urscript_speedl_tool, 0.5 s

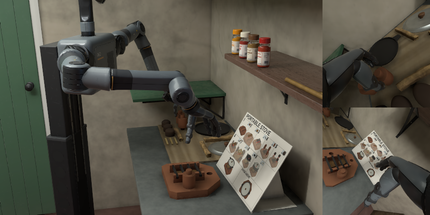R 130 530 1296, 0 100 0, 80 0 61, 96, tips 17 -13 122, 29 106 123, 6 107 125, -18 107 121. L 108 733 2147, 1 100 0, -99 1 -13, 60, tips 17 -8 124, 27 -85 125, 6 -85 125, -13 -40 66. Base. Camera 845, -1 31 95, 100 3 0

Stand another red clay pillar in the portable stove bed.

speedl(in_tool([0.000, 0.000, 0.000, 0.00, 0.00, 0.00]), a=5) # right
rq_move(0) # right
set_thumb([0.000, 0.000, 0.000]) # right
set_index([0.000, 0.000, 0.000]) # right
set_middle([0.000, 0.000, 0.000]) # right
set_ring([0.000, 0.000, 0.000]) # right
speedl(in_tool([-0.001, 0.002, 0.048, 0.00, 0.00, -0.02]), a=5) # left
rq_move(82) # left
set_thumb([0.000, 0.000, 0.000]) # left
set_index([0.000, 0.000, 0.000]) # left
set_middle([0.000, 0.000, 0.000]) # left
set_ring([0.000, 0.000, 0.000]) # left
set_base([0.000, 0.000, 0.000])
